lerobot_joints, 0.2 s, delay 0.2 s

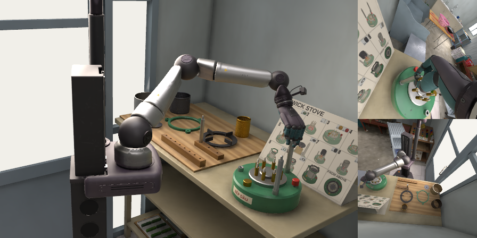R joints -43 59 -76 72 24 68 62, 635 -49 194, 0 0 -100, 19 -98 0, 2, tips 9 34 123, 17 57 125, 7 45 62, -10 43 56, -22 42 51. Torso joints 616. Base. Camera -98 -1204 776, 23 90 -37, 97 -22 6
{"j1.pos": -43.0, "j2.pos": 58.9, "j3.pos": -76.2, "j4.pos": 72.1, "j5.pos": 24.4, "j6.pos": 67.7, "j7.pos": 61.7, "grip.pos": 2, "thumb_x.pos": 8.5, "thumb_y.pos": 34.3, "thumb_z.pos": 123.0, "index_x.pos": 16.6, "index_y.pos": 56.7, "index_z.pos": 125.0, "middle_x.pos": 6.8, "middle_y.pos": 45.3, "middle_z.pos": 62.4, "ring_x.pos": -10.4, "ring_y.pos": 43.2, "ring_z.pos": 55.5, "little_x.pos": -22.0, "little_y.pos": 42.2, "little_z.pos": 50.8, "t1.pos": 615.8, "forward.pos": 0.0, "left.pos": 0.0, "turn_left.pos": 0.0}

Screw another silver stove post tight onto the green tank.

{"j1.pos": -41.2, "j2.pos": 61.1, "j3.pos": -76.9, "j4.pos": 68.0, "j5.pos": 24.7, "j6.pos": 74.1, "j7.pos": 68.2, "grip.pos": 0, "thumb_x.pos": 17.6, "thumb_y.pos": 61.4, "thumb_z.pos": 112.0, "index_x.pos": 20.9, "index_y.pos": 29.7, "index_z.pos": 111.0, "middle_x.pos": 6.7, "middle_y.pos": 45.1, "middle_z.pos": 63.1, "ring_x.pos": -10.2, "ring_y.pos": 42.9, "ring_z.pos": 55.5, "little_x.pos": -21.3, "little_y.pos": 41.3, "little_z.pos": 51.1, "t1.pos": 615.9, "forward.pos": -0.1, "left.pos": 0.0, "turn_left.pos": 0.0}
